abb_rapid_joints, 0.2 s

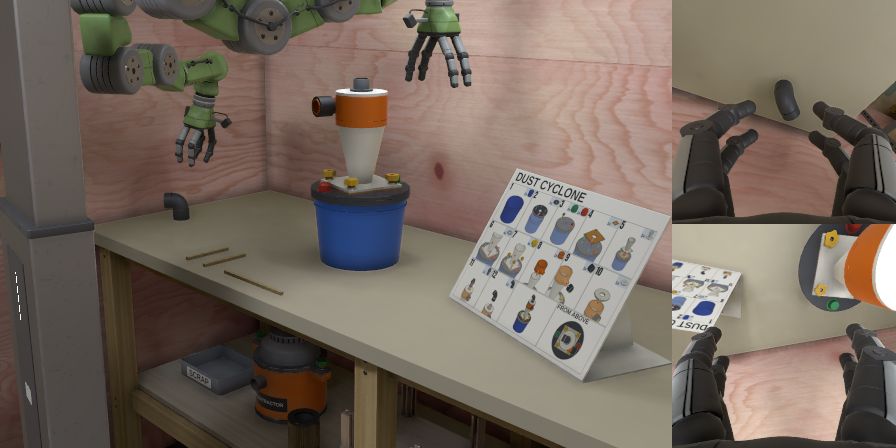R joints -6 66 29 17 58 -145 -28, 699 -134 437, 2 1 -100, -3 100 1, 126, tips 18 -75 147, 18 74 146, -18 73 147, -18 -74 147. L joints 41 5 73 13 23 -112 31, 415 565 179, -16 17 -97, -81 -59 3, 60, tips 19 38 147, 18 -38 147, -18 -38 147, -18 38 147. Torso joints 817. Base. Camera -430 -1506 594, 52 81 -27, 84 -53 0
T_ROB_R: MoveAbsJ [-5.7,66.2,29.4,17.1,58.2,-145.1,-28.2], vmax, fine, tool0;
T_ROB_R: g_MoveTo 126.1;
T_ROB_R: Set_thumb [18.5,-74.6,146.7];
T_ROB_R: Set_index [18.4,74.2,146.4];
T_ROB_R: Set_middle [-18.4,73.5,147.0];
T_ROB_R: Set_ring [-18.4,-74.2,146.7];
T_ROB_L: MoveAbsJ [41.1,5.4,72.7,13.0,23.1,-111.6,30.7], vmax, fine, tool0;
T_ROB_L: g_MoveTo 59.8;
T_ROB_L: Set_thumb [19.0,37.9,146.9];
T_ROB_L: Set_index [18.4,-37.9,146.9];
T_ROB_L: Set_middle [-18.4,-38.0,147.0];
T_ROB_L: Set_ring [-18.4,37.6,146.7];
Set_torso [816.8];
Set_base [0.0,0.0,0.0];

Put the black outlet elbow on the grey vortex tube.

T_ROB_R: MoveAbsJ [-5.7,66.2,29.3,17.1,58.1,-145.1,-28.2], vmax, fine, tool0;
T_ROB_R: Set_thumb [18.6,-74.7,147.0];
T_ROB_R: Set_index [18.4,74.6,146.3];
T_ROB_R: Set_middle [-18.4,74.3,147.1];
T_ROB_R: Set_ring [-18.4,-73.4,146.7];
T_ROB_L: MoveAbsJ [44.2,8.3,65.6,13.1,16.7,-105.7,33.8], vmax, fine, tool0;
T_ROB_L: g_MoveTo 60.2;
T_ROB_L: Set_thumb [18.7,37.3,147.0];
T_ROB_L: Set_index [18.4,-37.5,147.0];
T_ROB_L: Set_middle [-18.4,-37.5,146.9];
T_ROB_L: Set_ring [-18.4,38.0,146.7];
Set_base [-0.1,0.0,0.0];
